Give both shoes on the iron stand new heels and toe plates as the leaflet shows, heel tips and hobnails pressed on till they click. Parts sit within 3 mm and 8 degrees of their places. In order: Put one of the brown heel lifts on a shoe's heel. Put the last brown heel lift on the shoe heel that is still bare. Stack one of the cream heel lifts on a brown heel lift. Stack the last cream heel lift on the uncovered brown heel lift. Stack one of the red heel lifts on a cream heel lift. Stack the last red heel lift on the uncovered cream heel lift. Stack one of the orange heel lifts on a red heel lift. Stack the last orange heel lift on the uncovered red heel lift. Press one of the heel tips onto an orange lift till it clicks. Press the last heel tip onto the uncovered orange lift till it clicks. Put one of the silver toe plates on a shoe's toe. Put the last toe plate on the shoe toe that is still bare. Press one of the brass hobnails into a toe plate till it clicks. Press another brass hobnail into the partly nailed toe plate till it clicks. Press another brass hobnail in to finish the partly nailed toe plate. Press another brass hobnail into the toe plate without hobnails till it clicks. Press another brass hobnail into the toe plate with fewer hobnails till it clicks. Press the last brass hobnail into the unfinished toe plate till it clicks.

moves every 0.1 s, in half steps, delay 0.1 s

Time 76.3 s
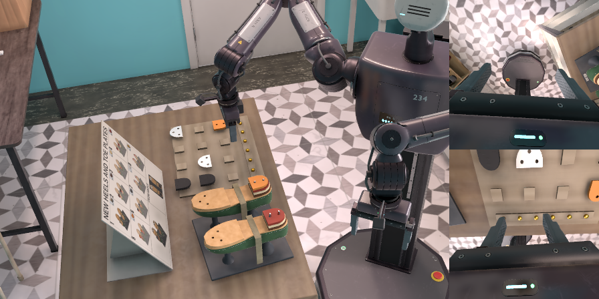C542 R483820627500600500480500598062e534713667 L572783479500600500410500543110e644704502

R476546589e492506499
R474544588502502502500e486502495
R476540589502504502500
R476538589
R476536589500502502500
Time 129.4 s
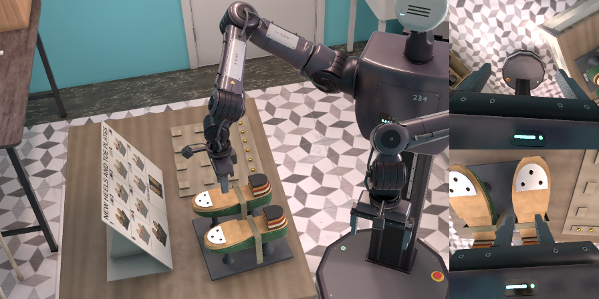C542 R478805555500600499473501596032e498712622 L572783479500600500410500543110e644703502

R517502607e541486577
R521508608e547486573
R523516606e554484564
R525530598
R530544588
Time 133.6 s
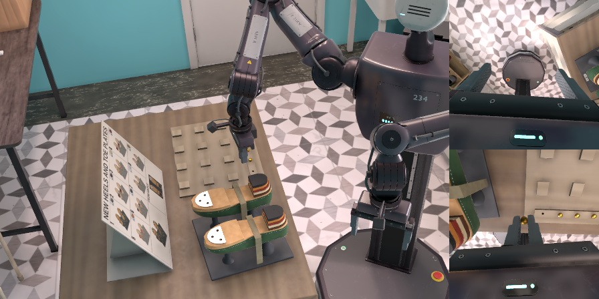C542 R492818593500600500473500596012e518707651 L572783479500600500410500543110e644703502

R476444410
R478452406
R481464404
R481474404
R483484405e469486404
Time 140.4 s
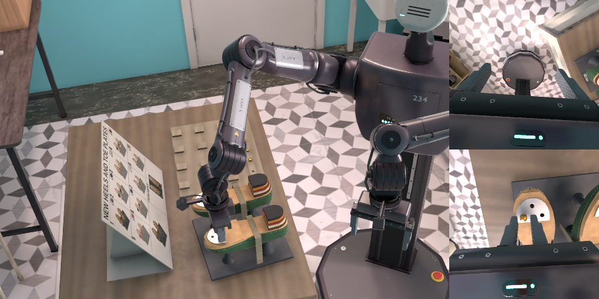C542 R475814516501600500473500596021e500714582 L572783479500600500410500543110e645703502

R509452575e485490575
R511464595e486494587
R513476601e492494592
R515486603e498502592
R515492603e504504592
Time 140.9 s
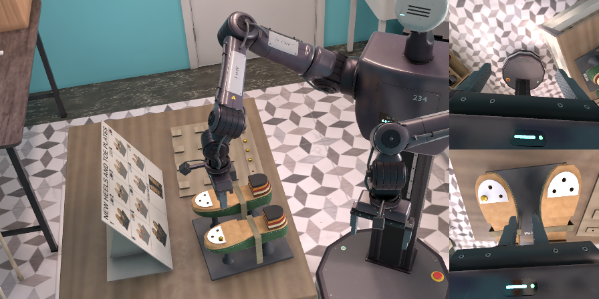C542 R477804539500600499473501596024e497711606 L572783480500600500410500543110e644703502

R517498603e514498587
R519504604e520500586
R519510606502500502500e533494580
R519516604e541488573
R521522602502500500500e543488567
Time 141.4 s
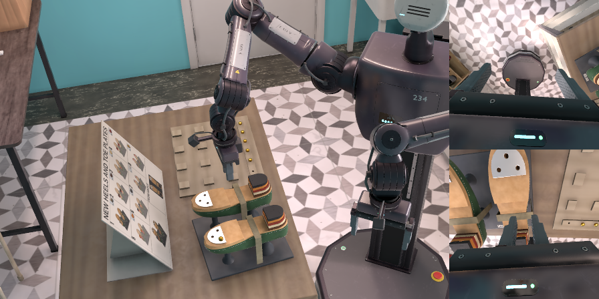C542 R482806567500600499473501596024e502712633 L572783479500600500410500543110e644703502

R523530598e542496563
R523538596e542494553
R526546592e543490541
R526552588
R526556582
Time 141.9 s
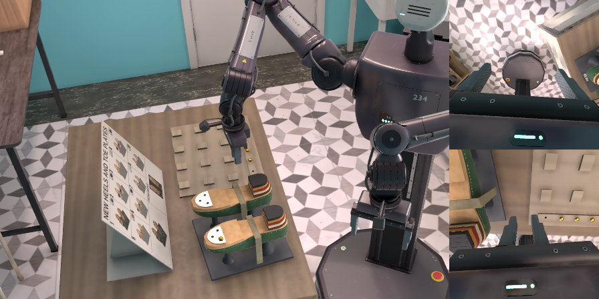C542 R488817593500600500473500596024e515709650 L572783479500600500410500543110e644703502

R527560578
R527564576
R525564576
R523558570
R520550562
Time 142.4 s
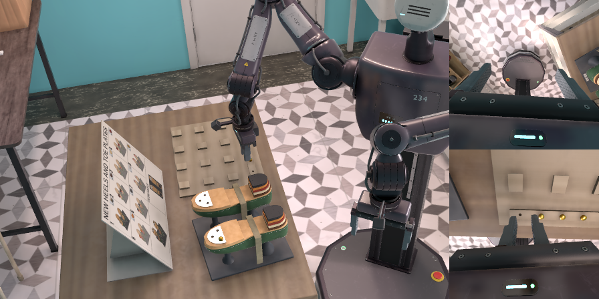C542 R495835614500600500473500596024e522707654 L572783479500600500410500543110e644703502

R515534545
R510520529
R507508513
hold
hold
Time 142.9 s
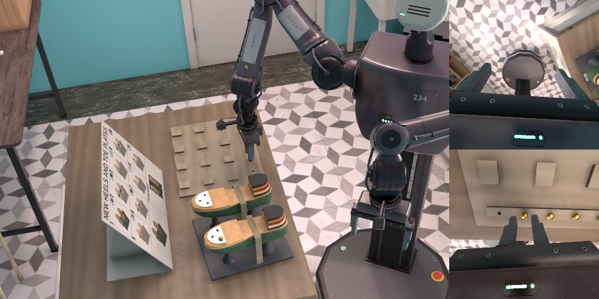C542 R497842622500600500473500596024e521708655 L572783479500600500410500543110e644704502

R502498502
R502500502
R502504502
R504510502
R504516502
R502520502
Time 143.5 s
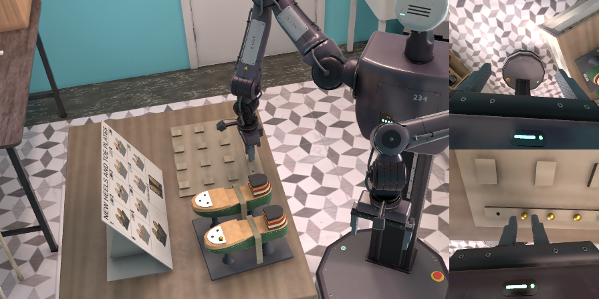C542 R498844622500600500473500596024e520709654 L572783479500600500410500543110e644704502

R500518500
R502512500
hold
hold
R502498502500500500476
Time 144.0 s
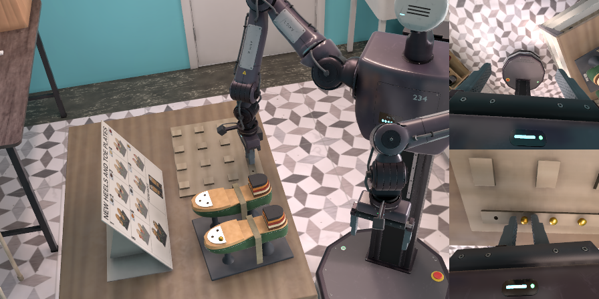C542 R497847622500600500473500596024e517712654 L572783479500600500410500543110e644704502

hold
hold
hold
hold
hold
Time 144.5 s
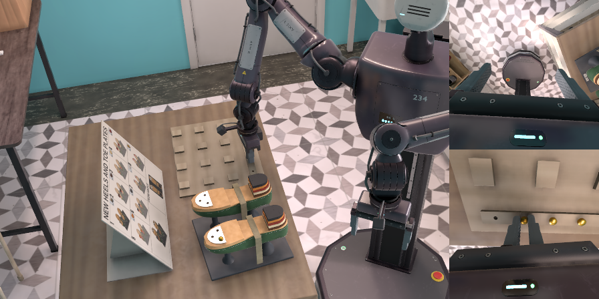C542 R497847622501600500473500596012e517712654 L572783479500600500410500543110e644703502

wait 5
R500498500
hold
hold
R502486500
R502472500
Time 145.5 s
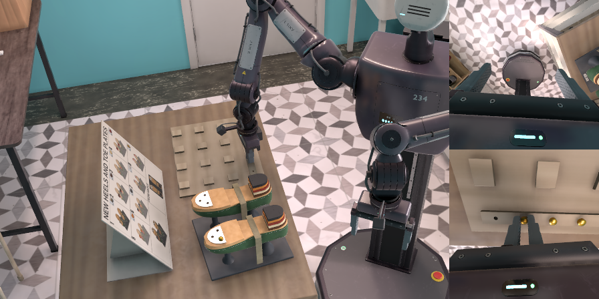C542 R497847622501600500473500596012e517712654 L572783479500600500410500543110e644704502

R499454492
R496440478
R489430455e524482504
R482426435
R477428424
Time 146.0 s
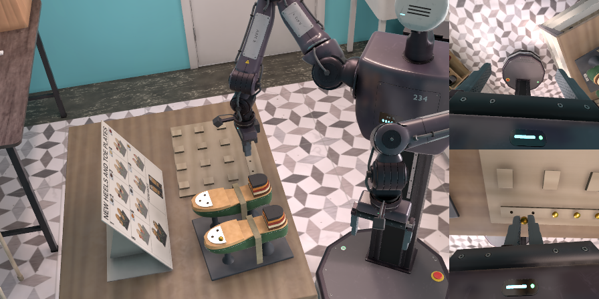C542 R495832615500600500473500596012e524706655 L573783479500600500410500543110e644704502

R476434418
R476440412
R476444410
R476450408
R476454406
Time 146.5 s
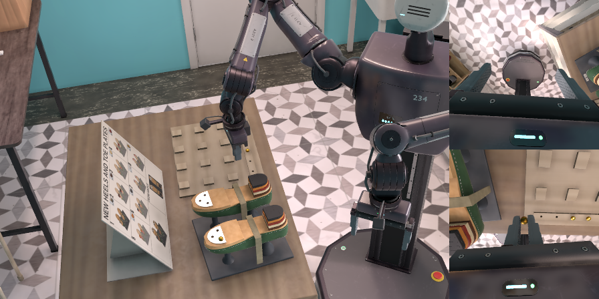C542 R487815591500600500473500596012e518707650 L572783479500600500410500543110e644704502

R477460402
R479466400
R479474400e445518422
R479482402e462496409
R481494398e477478396
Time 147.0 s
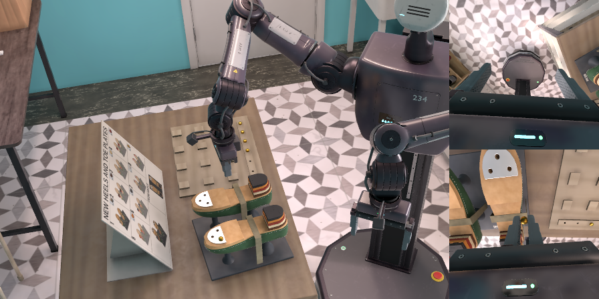C542 R480806564501600501474499596012e502713634 L572783479500600500410500543110e644704502

R485504395e488476387
R485514393
R485520395
R487522403
R490522413
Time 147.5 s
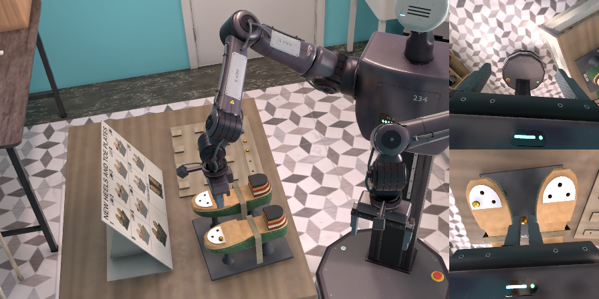C542 R475809535501600501474499596012e498709604 L572783479500600500410500543110e644703502

R492516435e501520432
R497508462
R499502484
hold
hold
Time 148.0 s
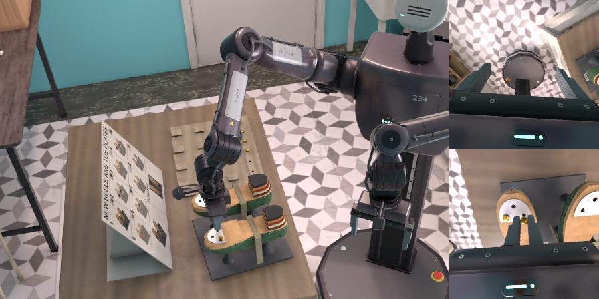C542 R473813523501600500473500596012e499712589 L572783479500600500410500543110e645703502

hold
R502502502
R502508502
R502512502
R502510502
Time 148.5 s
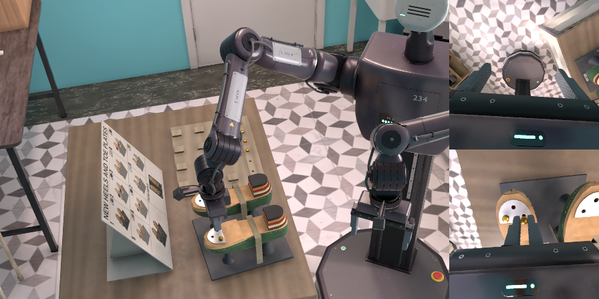C542 R472815523501600500473500596012e498713588 L572783479500600500410500543110e645703502

R504508500
R504508500
hold
R502500502
hold
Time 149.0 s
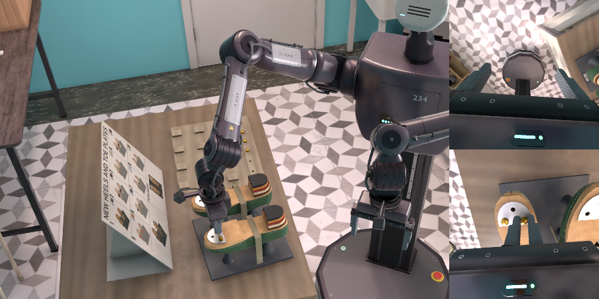C542 R473817523501600500473500596012e498714588 L572783479500600500410500543110e645703502

hold
R502504502
R502510502
R502514502
R502518502
R502518502
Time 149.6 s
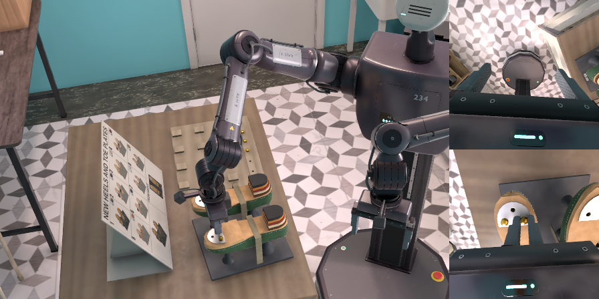C542 R473818523500600500473500596012e498714587 L573783480500600500410500543110e644703502

R502518502500500500500
hold
hold
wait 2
R502504502
R502494502
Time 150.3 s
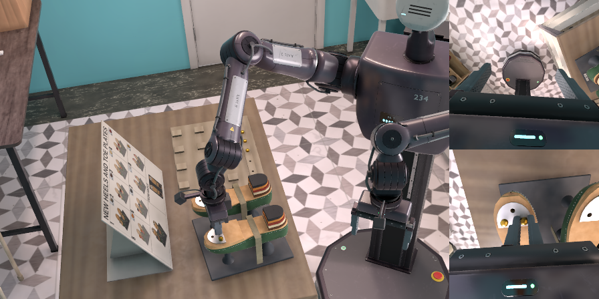C542 R473818523500600500473500596012e498715587 L573783480500600500410500543110e644703502

R502492502
hold
hold
R502494502
R502496502500500502510
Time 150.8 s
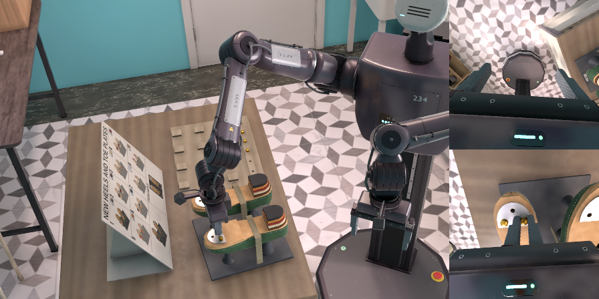C542 R473818523500600500473500596012e498714588 L572783479500600500410500543110e645703502

R502496502500500500509
R502496502500500500500
hold
hold
hold
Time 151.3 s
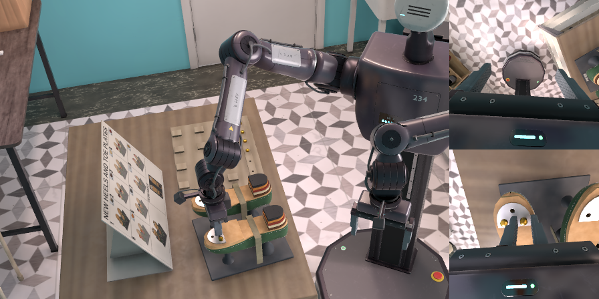C542 R472818523500600500473500596022e498714588 L572783479500600500410500543110e645703502

hold
hold
R504486502
R504472506500500500503
R506456526
R510448553
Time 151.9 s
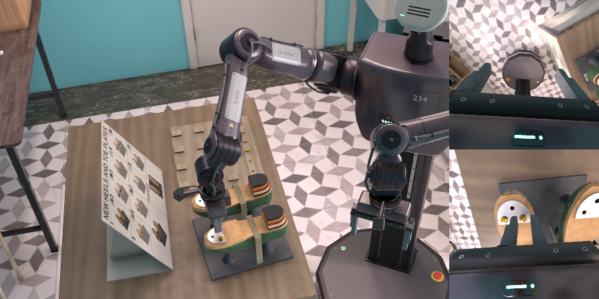C542 R473814524500600500473500596021e498713589 L572783479500600500410500543110e645703502

R515456579
R517472595
R517484603
R517492605
R519500604
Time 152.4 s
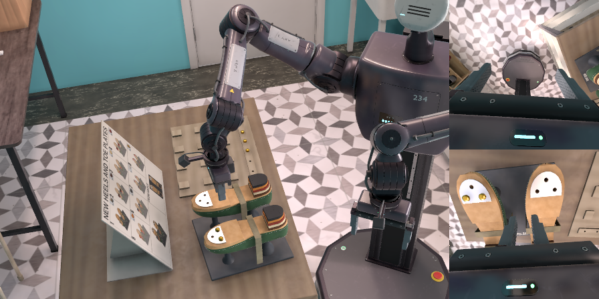C542 R476806547500600499473501596024e498710613 L572783480500600500410500543110e644703502

R521506604e518514589
R521510604e533498580
R523514604e541490575
R523520602e545488567
R521528602e548490561
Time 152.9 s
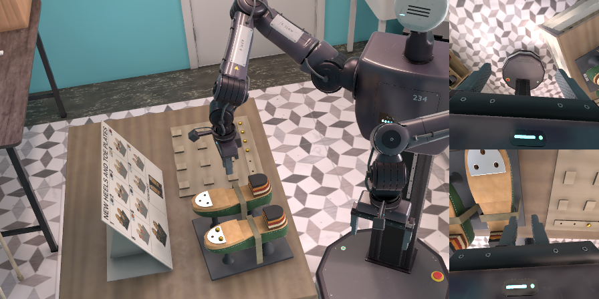C542 R482809575500600499473501596024e505713639 L572783479500600500410500543110e645703502

R521534600
R523540596
R524546592
R524550590
R522552588
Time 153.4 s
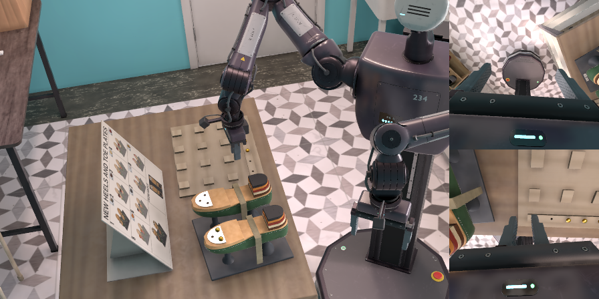C542 R487820601500600500473500596024e519708653 L572783479500600500410500543110e644703502

R522554586
R522556586
R522556584
R521548580e500498498
R517540571
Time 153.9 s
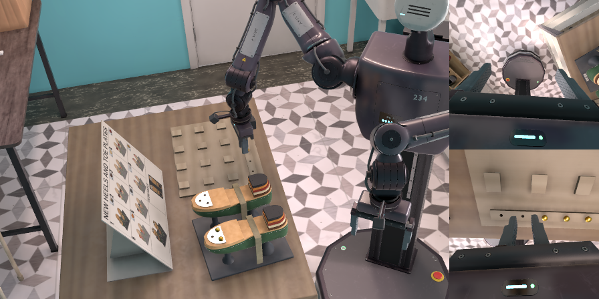C542 R493836625501600500473501596024e526706657 L572783479500600500410500543110e644703502

R514528553
R508516531
R505506514
hold
hold
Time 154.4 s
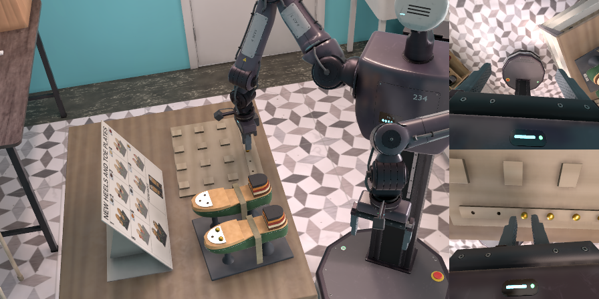C542 R495842635500600500473500596024e525706657 L572783479500600500410500543110e644703502

hold
R502508500
R502520502
R502524502
R504520500
R502510500
